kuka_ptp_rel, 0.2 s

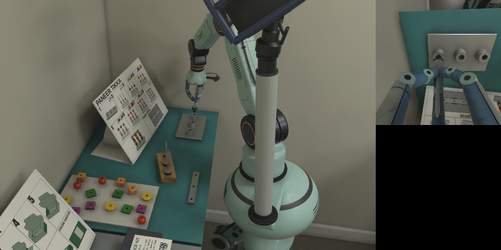R joints 43 26 103 8 45 -122, 346 -339 124, 0 0 -100, 28 96 0, 0, tips 0 -9 146, 7 4 146, -6 4 146. Torso joints 269. Base. Camera -152 996 978, 30 -76 -58, -92 -39 4

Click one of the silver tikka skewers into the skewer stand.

PTP_REL {A1 -0.07, A2 0.90, A3 0.35, A4 0.17, A5 -1.27, A6 -0.17}
GRIP(0.0)
